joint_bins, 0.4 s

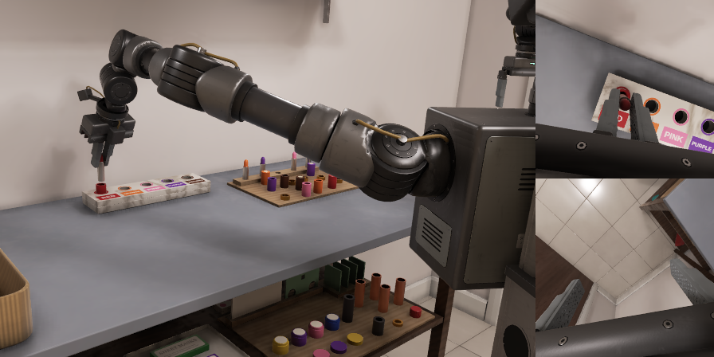R joints 141 16 -142 68 -84 56 122, 572 -311 263, 0 0 -100, 0 100 0, 110. L joints 129 61 -137 46 -70 13 -68, 533 778 111, 32 25 -91, 61 -79 0, 15. Torso joints 548. Base. Camera -761 623 460, 94 -18 -29, -17 -98 5

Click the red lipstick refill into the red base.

128 128 128 128 128 128 128 255 123 126 128 124 131 131 128 0 128 128 128 128
